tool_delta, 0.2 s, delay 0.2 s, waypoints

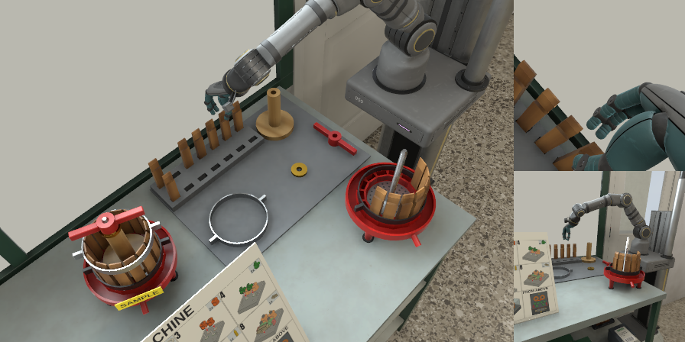R -142 853 819, -2 100 -3, -77 0 63, 27, tips 13 19 104, 20 59 106, 6 60 106. Base. Camera 1024, -5 80 59, 100 6 0

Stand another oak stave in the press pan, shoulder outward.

R511536526499496514501t500499501i500500500m500500500 B500500500
